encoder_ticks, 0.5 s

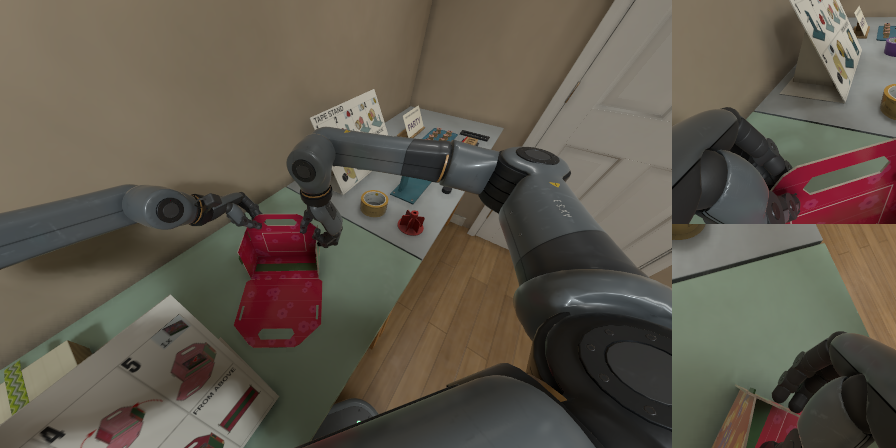R joints 74 55 -67 97 -92 94 -7, 510 -72 133, 23 49 -84, -37 -76 -54, 35, tips 16 21 123, 26 72 124, 6 74 125, -13 40 67. L joints 78 72 -88 100 -76 25 -147, 575 60 145, -11 -50 -86, -97 24 -1, 0, tips 17 -41 122, 24 -55 124, 6 -55 123, -14 -42 56. Torso joints 629. Base. Head -16 46. Camera 127 -22 564, 67 -19 -72, -28 -96 0
2886,2669,1285,3155,998,3119,1966,35,16,21,123,26,72,124,6,74,125,-13,40,67,2936,2870,1052,3184,1178,2333,371,0,17,-41,122,24,-55,124,6,-55,123,-14,-42,56,629,0,0,2048,1864,2572

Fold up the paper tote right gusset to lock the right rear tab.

2887,2661,1284,3149,997,3116,1968,33,17,22,123,26,72,124,6,70,124,-13,41,66,2935,2869,1052,3184,1179,2332,371,0,19,-54,117,23,-47,121,6,-49,121,-13,-42,57,628,0,0,2048,1864,2572
